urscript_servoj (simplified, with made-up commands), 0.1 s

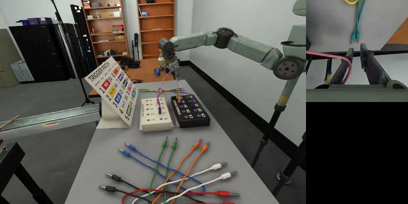R joints 38 110 -100 74 -81 112 4, 773 -115 110, -25 -40 -88, 49 -84 24, 19. Torso joints 600. Base. Camera 712 815 447, 22 -84 -49, -97 -22 -6
servoj([0.6682, 1.9205, -1.7483, 1.2844, -1.4062, 1.9549, 0.0620])
rq_move(216)
set_torso([0.600])
set_base([0.000, 0.000, 0.0000])

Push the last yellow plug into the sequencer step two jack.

servoj([0.6471, 1.9086, -1.8593, 1.2849, -1.4151, 1.8998, 0.0397])
rq_move(217)
set_base([0.000, 0.000, -0.0002])
